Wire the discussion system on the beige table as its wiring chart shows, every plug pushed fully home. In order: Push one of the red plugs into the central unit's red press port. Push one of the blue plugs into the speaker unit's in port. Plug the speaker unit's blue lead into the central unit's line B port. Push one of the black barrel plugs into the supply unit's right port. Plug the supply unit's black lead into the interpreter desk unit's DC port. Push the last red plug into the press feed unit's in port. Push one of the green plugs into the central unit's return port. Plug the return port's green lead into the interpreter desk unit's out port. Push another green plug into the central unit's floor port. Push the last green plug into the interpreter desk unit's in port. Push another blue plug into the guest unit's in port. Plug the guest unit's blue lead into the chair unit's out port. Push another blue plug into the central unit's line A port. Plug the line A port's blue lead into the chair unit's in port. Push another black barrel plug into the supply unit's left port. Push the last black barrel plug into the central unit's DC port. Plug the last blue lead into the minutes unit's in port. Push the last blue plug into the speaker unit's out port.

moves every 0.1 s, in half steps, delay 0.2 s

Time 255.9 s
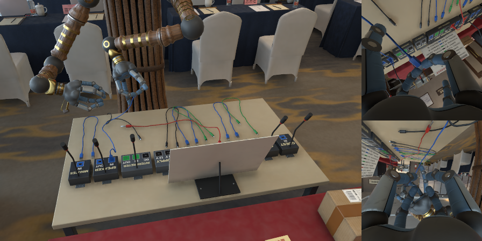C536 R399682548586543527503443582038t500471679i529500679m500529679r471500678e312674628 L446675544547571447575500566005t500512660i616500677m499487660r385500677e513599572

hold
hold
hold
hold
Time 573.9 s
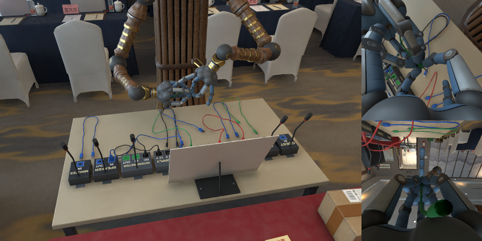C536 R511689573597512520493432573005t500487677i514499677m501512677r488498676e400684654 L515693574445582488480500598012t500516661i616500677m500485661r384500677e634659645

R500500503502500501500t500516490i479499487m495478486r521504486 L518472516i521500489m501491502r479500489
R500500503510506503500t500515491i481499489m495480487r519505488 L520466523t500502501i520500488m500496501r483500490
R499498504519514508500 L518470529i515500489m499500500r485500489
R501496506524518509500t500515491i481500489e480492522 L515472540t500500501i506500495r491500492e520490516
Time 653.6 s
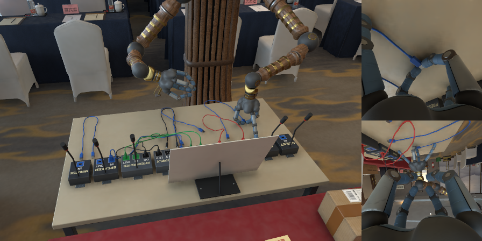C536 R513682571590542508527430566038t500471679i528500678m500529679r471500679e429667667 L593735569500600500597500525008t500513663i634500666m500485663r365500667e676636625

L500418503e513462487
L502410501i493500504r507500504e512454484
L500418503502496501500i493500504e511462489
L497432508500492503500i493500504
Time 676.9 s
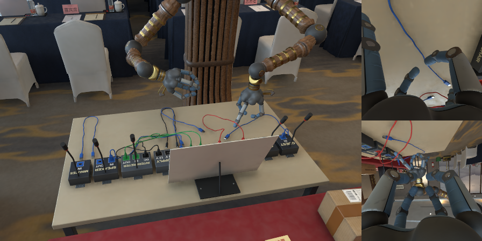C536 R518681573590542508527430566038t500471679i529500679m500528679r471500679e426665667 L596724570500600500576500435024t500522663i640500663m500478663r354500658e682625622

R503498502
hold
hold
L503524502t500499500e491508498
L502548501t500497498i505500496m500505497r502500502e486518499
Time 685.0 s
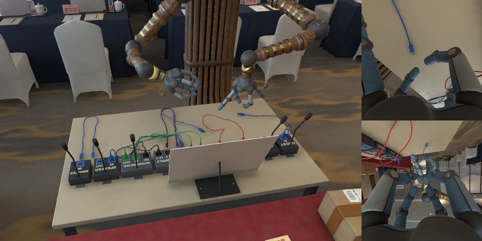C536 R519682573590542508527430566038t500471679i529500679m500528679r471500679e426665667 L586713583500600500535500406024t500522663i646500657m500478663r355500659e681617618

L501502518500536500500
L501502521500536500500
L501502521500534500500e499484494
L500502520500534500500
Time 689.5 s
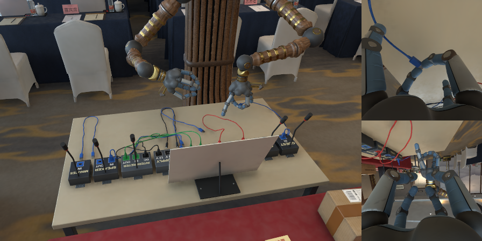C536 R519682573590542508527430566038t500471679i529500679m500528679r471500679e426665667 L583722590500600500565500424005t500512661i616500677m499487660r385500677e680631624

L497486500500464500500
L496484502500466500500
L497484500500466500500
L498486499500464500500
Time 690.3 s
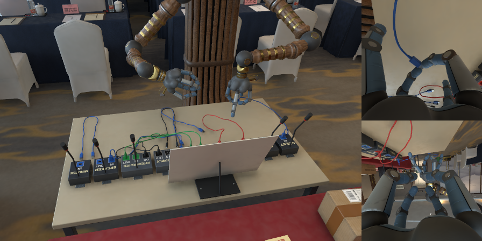C536 R519682573590542508527430566038t500471679i529500679m500528679r471500679e426665667 L582716589500600500594500467005t500512661i616500677m500487660r385500677e678637626

L497484500499466502500e496508502
L497486500498466503500
L499486502498466506500
L499486502497466510500
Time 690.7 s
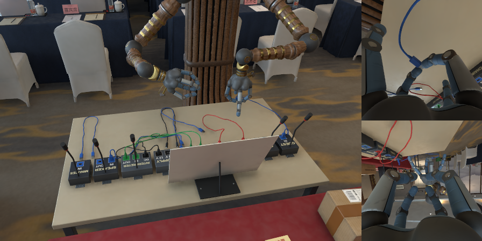C536 R519682573590542508527430566038t500471679i529500679m500528679r471500679e426665667 L581713588500600500600500494005t500512661i616500677m500487660r385500677e678639628

L500486500496466512500
L499488502496466512500
L500486500496466512500
L499486502499466512500
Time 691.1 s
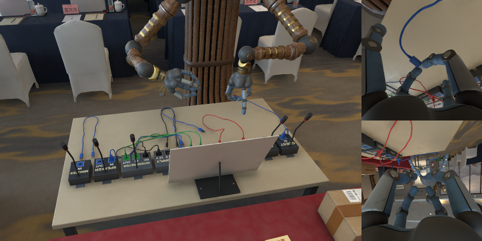C536 R519682573590542508527430566038t500471679i529500679m500528679r471500679e426665667 L580710588492600496597508524005t500512661i616500677m500487660r385500677e680647635

L499486502499468512500
L500488500499468514500e506524531
L499486502499468514500
L499486502500466513500
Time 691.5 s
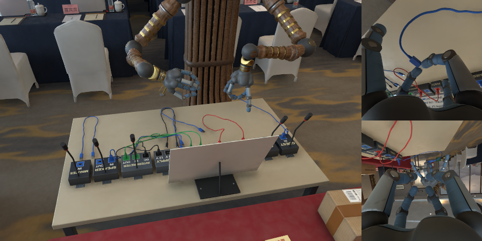C536 R519682573590542508527430566038t500471679i529500679m500528679r471500679e426665667 L579707587486599492588516545005t500512661i616500677m500487660r385500677e681651640

L499488502502466514500
L500488500503468515500
L500488500503468515500
L499486502503468515500
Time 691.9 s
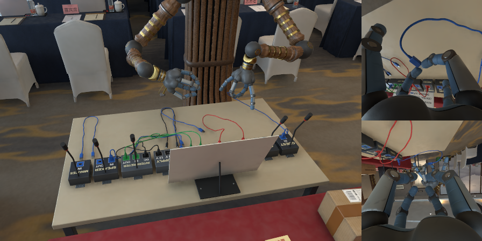C536 R519682573590542508527430566038t500471679i529500679m500528679r471500679e426665667 L578704587477596488569525568005t500512661i616500677m500487660r385500677e681660650

L499486502503468515500
L499488502503468515500
L499488502503470515500e491524534
L500492503503484510500
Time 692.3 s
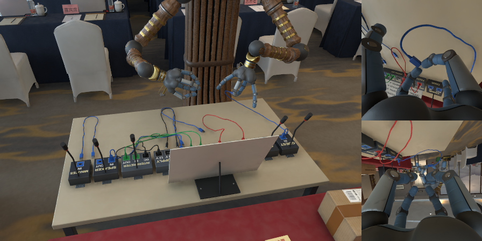C536 R519682573590542508527430566038t500471679i529500679m500528679r471500679e426665666 L578701586469594484546530584005t500512661i616500677m500487660r385500677e679667658

L502496501500496503500
hold
hold
L500494503502486507500
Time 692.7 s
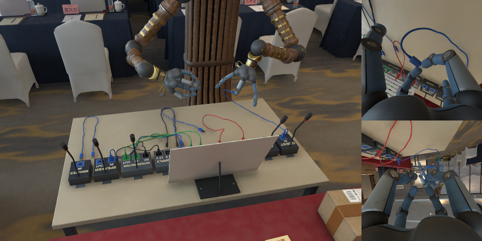C536 R519682573590542508527430566038t500471679i529500679m500528679r471500679e426665667 L577700586466592482535531589005t500512661i616500677m500487660r385500677e679668660

L500488503506472515500
L499486502506470518500
R506498505 L499488502506470518500
R533504510502500491500e516518502 L500488500508470519500
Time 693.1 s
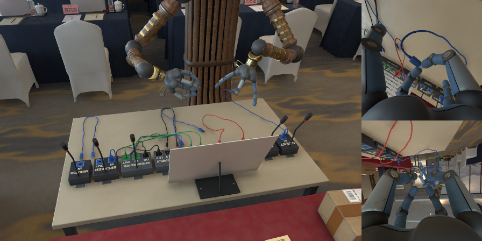C536 R519682573590542508527430566038t500471679i529500679m500528679r471500679e426665667 L577699586463591480524530592005t500512661i616500677m500487660r385500677e677671664

R561508520503500480500e538538510 L500486500508470519500
R574510525504500475500e553548517 L500488500509470517500
R574510525504500475500e558548517 L499488502511472519500
R574510525506500477500e559546519 L498488503510472520500
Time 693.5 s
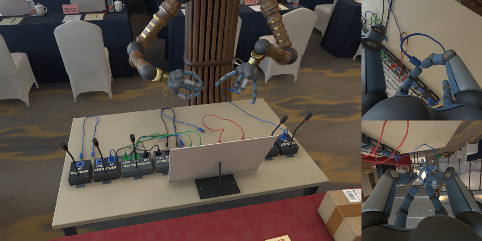C536 R528683575594533509520426564038t500471679i529500679m500528679r471500679e433672669 L576696586455586475494525597005t500512661i616500677m500487660r385500677e670680674

R573510524506500477500e560544517 L499488502509474517500
R574510525504500475500e550534514 L499492502507484511500
R568508523505500478500e526516505
R542506515503500487500e507504498
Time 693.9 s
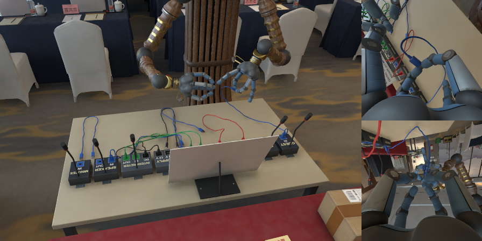C536 R544684580599514510505421561038t500471679i529500679m500528679r471500679e445681674 L575693585449581472472515595005t500512661i616500677m500487660r385500677e664685680

R513502506
R500498503
hold
hold
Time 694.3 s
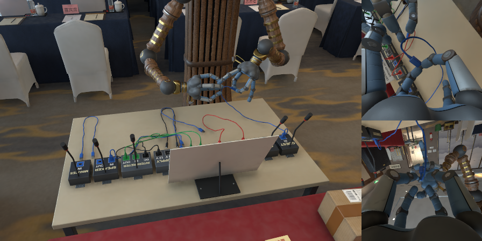C536 R552685582599505510498420560038t500471679i529500679m500528679r471500679e446681674 L575693585448581472471514595005t500512661i616500677m500487660r385500677e664685680

hold
hold
R510496503512508504500t500495500i505500500m500505500r495500500e479488504
R519494505523516506500e457472509
R522494507528520504500e449466510
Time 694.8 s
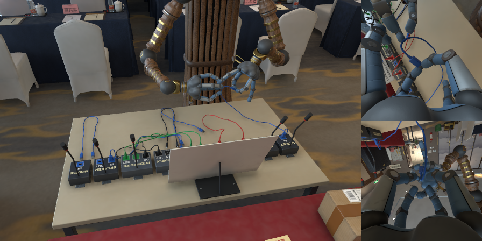C536 R552685582599506509499419559038t500471679i529500679m500528679r471500679e444680674 L575693585448581472471514595005t500512661i616500677m500487660r385500677e664685680

R525496507528520504500t500499500e449464503
R530498504519514505500e459468488
R536500503509508502500m500501500e471474472 L502498501
R542504502e479480463
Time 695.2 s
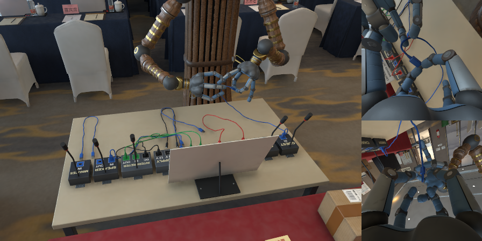C536 R557684583600509497509409541047t500466679i533500679m500533679r466500679e434673674 L575693585448581472471514595005t500512661i616500677m500487660r385500677e664685681

R543506503t500502500i497500500m500498500r503500500e488484460
R532504505t500505500i495500500m500496500r505500500e497492475
R518504506m500496500
R512504507t500505498i491500496m500492497r509500496
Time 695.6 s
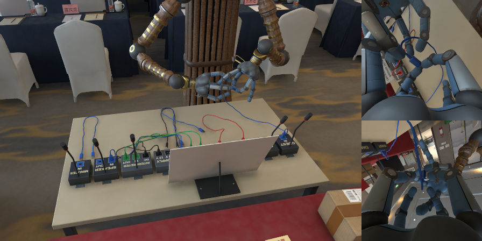C536 R566686583599509496510408539046t500467679i532500679m500533679r468500679e431669667 L575693585448581472471514595005t500512661i616500677m500487660r385500677e664685680

R509504507t500501500i499500500m500499500r501500500
R509504507m500500501
R511504506
hold
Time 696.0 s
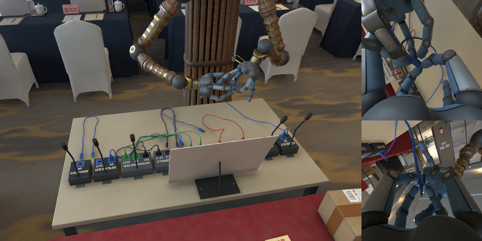C536 R568687584599509495510408539036t500472678i527500678m500528678r473500678e432670667 L575693585448581472471514595005t500512661i616500677m500487660r385500677e664685680

R503500502
Rt500502500i499500501m500497500r503500500
Rt500505500i496500501m500495500r505500500
Rm500495500r505500500
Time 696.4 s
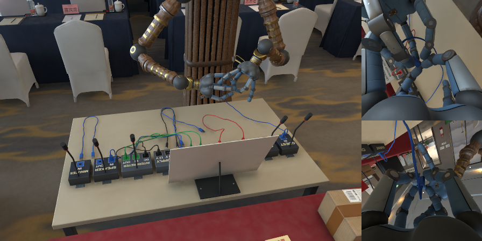C536 R569687584599509495510408539038t500471679i527500678m500529679r472500679e432671667 L575693585448581472471514595005t500512660i616500677m500487660r385500677e664685680

Rt500505500i495500500m500494500r505500500
Rt500505500i495500500m500494500r505500500
Rt500505500i495500500m500494500r506500500
Rt500505500i495500500m500494499r506500499
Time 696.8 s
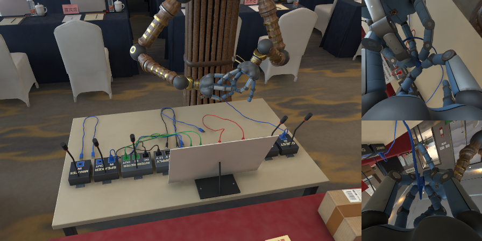C536 R569688584599509495510408539026t500477679i522500679m500523679r477500679e432670667 L575693585448581472471514595005t500512660i616500677m500487660r385500677e664685680

Rt500505500i495500500m500494499r506500499
Rt500505500i500499500m500494500r506500500
Rt500505500m500495500r500500499
Rt500505497i490500495m500492495r508500495
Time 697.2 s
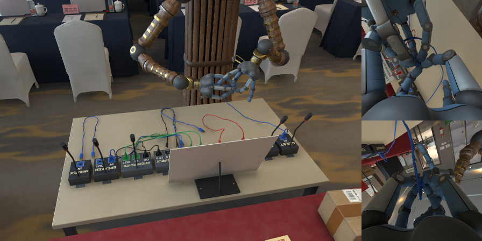C536 R569688584599509495510408539013t500484679i518500680m500516679r483500679e432671667 L575693585448581472471514595005t500512660i616500677m499487660r385500677e664685680

Rt500514490i474500485m500478484r523500485
Rt500520486i467500479m500470478r531500480
Rm500472480
Ri469500479
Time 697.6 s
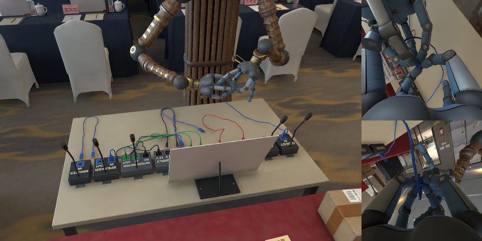C536 R569688584599510495511408539007t500486678i516500678m500513678r485499678e432670667 L575693585448581472471514595005t500512661i616500677m500487660r385500677e664685680

Rt500522485i465500475m499469476r532501477
Rt500525483i462500471m499465473r535501473
Rt500526481i460500468m499463470r537501471 Lt500485488m499523481
R500498503
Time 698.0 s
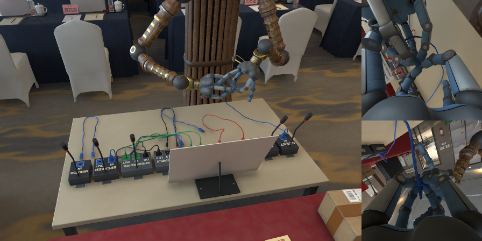C536 R569688584599510496511408539006t500486678i516500678m501513677r486499678e432670667 L575693585448581472471514595005t500512661i616500677m501487660r385500677e664685680

R501498506500502500500i460500469
Rt500525482
Lt500488491m499518486
Lt500496497m499507496
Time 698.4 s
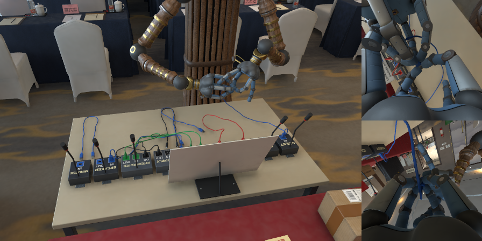C536 R569688585599510495511408539006t500487677i515500678m501513677r486500677e432670667 L575693585448581472471514595005t500512661i616500677m501487660r385500677e664685680

Lt500501500m499500500
Lt500501500m500499500
Lt500502499m500499499
Lm500499499
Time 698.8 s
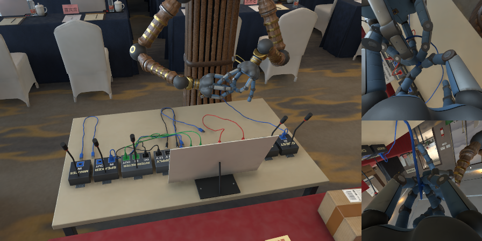C536 R569688585599510495511408539006t500487677i515500678m501513677r486500677e432670667 L575693585448581472471514595008t500513661i616500677m501486661r385500677e664685680

L502498504t500502499m500499499
R502500501 L509486512t500506501i511500494m499494501r489500494
L517472521t500506502i517500491m499493502r483500491
R500498503504502501500 L516470528i517500490m498493502r483500490
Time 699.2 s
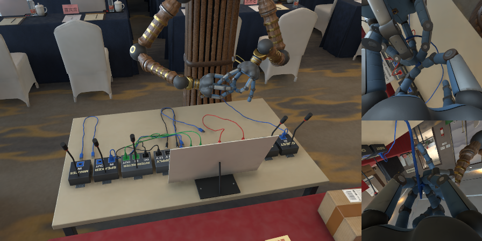C536 R569688585599510495511408539006t500487677i515500678m501512677r487500677e432670668 L575693585448581472471514595011t500515660i616500677m501484660r385500677e664685681

R502498504509506502500 L514474534t500502501i515500490m499498501r485500490e512500514
L509476543i513500491r487500491e510502520
Rt501525482i460500468r536500473 L506478551i510500493e504504524
L503480551i506500495r493500495e502504527
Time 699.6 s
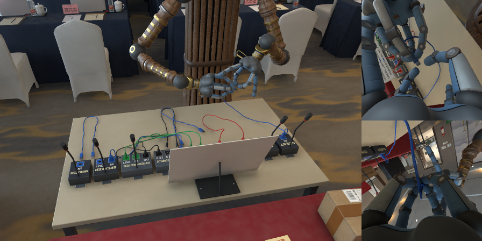C536 R569688585599510493512407535006t500487677i515500678m501512677r487500677e431670668 L578687591448581472471514595025t500521662i634500666m500477662r366500666e666685683

L503482548e504502524
R500498503 L502490532i502500498
Li504500496r498500498
hold
